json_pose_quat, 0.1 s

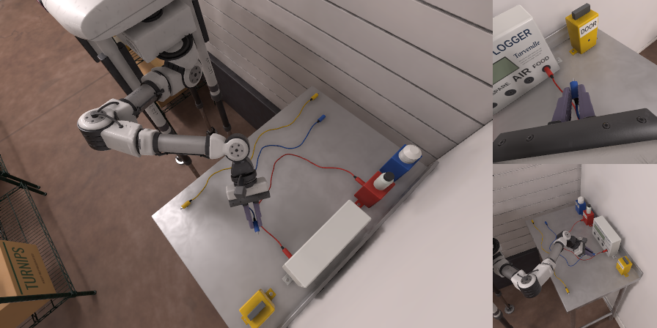R 786 -187 101, 64 -39 -66, -50 -86 3, 13. Base. Camera 920 -255 803, -37 23 -90, 69 72 -10
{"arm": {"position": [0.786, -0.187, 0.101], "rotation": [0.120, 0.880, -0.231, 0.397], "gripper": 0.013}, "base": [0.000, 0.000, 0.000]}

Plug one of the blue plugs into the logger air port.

{"arm": {"position": [0.812, -0.158, 0.094], "rotation": [0.085, 0.897, -0.154, 0.406], "gripper": 0.000}}
